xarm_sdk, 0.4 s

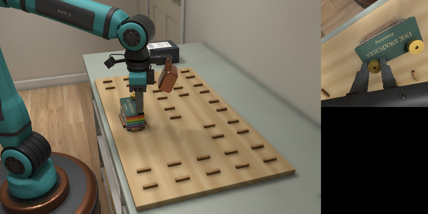R 509 -72 89, 0 0 -100, -11 99 0, 23. Camera 665 -916 565, -9 87 -49, 99 11 0
arm.set_servo_cartesian([509.4, -72.2, 89.4, -180.0, -0.2, -173.6])
arm.set_gripper_position(178)

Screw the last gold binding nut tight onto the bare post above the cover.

arm.set_servo_cartesian([509.3, -71.9, 88.8, -180.0, -0.3, -231.5])
arm.set_gripper_position(85)
